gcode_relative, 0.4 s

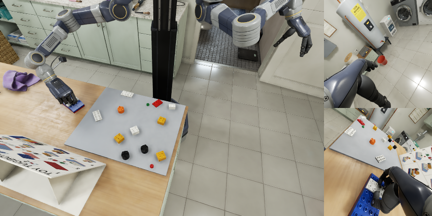R 419 -452 28, 1 0 -100, 56 83 1, 10, tips 18 28 107, 18 63 108, 7 44 64, -10 42 58, -21 41 53. L 242 589 261, 0 0 -100, -62 -78 -1, 96, tips 15 12 123, 21 -106 124, 4 -106 125, -13 -107 122, -28 -104 102. Base. Camera 1008 10 702, -65 0 -76, -3 100 2

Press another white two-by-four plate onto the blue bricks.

T1 G91 G1 X4.4 Y9.7 Z22.0 A0.2 B-0.3 C4.1 S15.5
T1 M100 (thumb) 0.0 -1.6 0.0
T1 M100 (index) -0.5 3.3 -0.1
T1 M100 (middle) 0.0 -0.5 5.8
T1 M100 (ring) 0.1 -1.2 4.4
T1 M100 (little) 0.0 -0.5 1.7
